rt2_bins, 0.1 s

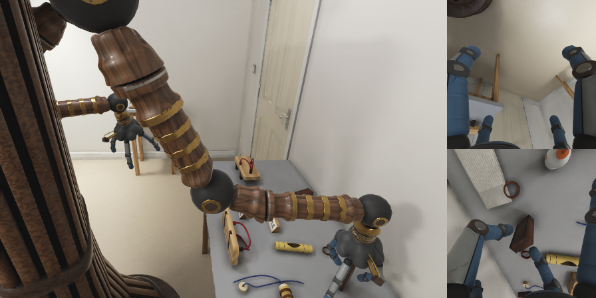R 681 -501 90, 20 3 -98, -17 99 0, 51, tips 0 -36 178, 146 0 157, 0 35 179, -146 0 158. L 240 424 190, 23 26 -94, -87 48 -8, 195, tips 0 110 179, 110 0 179, 0 -110 179, -110 0 179. Base. Camera 29 -699 757, 49 75 -45, 85 -52 6

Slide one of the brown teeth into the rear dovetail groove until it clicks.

0 128 128 128 128 128 128 199 128 129 128 128 128 128 128 127 128 128 128 128 128 128 128 128 128 128 0 128 128 128 128 128 128 128 128 128 128 128 128 128 128 128
